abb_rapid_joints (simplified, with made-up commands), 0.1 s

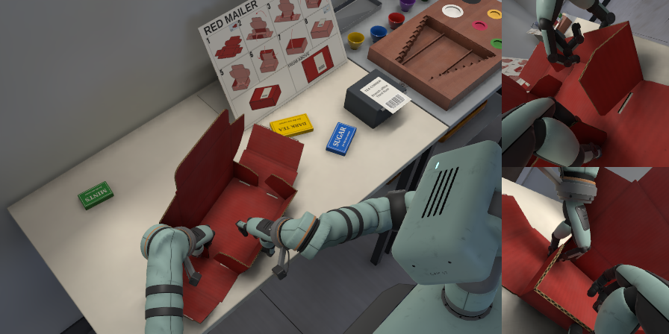R joints 49 12 -50 114 43 -126 103, 458 32 53, 17 2 -99, 98 11 17, 25, tips 13 13 90, 13 65 91, 5 37 63. L joints 51 39 -34 89 98 -83 -20, 543 117 15, 12 1 -99, -16 99 0, 0, tips 13 -31 104, 18 -40 105, 2 -39 103. Torso joints 212. Base. Camera 34 432 1116, 44 -41 -80, -69 -72 -1
T_ROB_R: MoveAbsJ [48.9,12.1,-49.9,113.7,43.0,-125.9,102.6], v10, fine, tool0;
T_ROB_R: g_MoveTo 25.2;
T_ROB_R: Set_thumb [13.5,13.2,90.2];
T_ROB_R: Set_index [13.2,65.3,91.2];
T_ROB_R: Set_middle [5.3,36.8,62.7];
T_ROB_L: MoveAbsJ [51.0,39.0,-33.7,89.3,98.2,-83.0,-19.9], v10, fine, tool0;
T_ROB_L: g_MoveTo 0.0;
T_ROB_L: Set_thumb [12.9,-30.5,104.4];
T_ROB_L: Set_index [17.5,-40.3,104.9];
T_ROB_L: Set_middle [2.1,-39.4,103.5];
Set_torso [211.5];
Set_base [0.0,0.0,0.0];

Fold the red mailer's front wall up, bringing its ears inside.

T_ROB_R: MoveAbsJ [50.8,12.4,-49.0,111.2,43.4,-123.4,101.2], v100, fine, tool0;
T_ROB_R: g_MoveTo 23.6;
T_ROB_R: Set_thumb [12.6,14.9,89.4];
T_ROB_R: Set_index [13.3,64.8,91.0];
T_ROB_R: Set_middle [5.4,36.9,62.9];
T_ROB_L: MoveAbsJ [46.7,38.4,-32.3,94.2,89.1,-79.5,-21.6], v200, fine, tool0;
T_ROB_L: Set_thumb [16.1,-55.4,93.4];
T_ROB_L: Set_index [16.0,-25.0,96.5];
T_ROB_L: Set_middle [3.7,-34.0,100.7];
Set_base [0.0,-0.1,0.0];
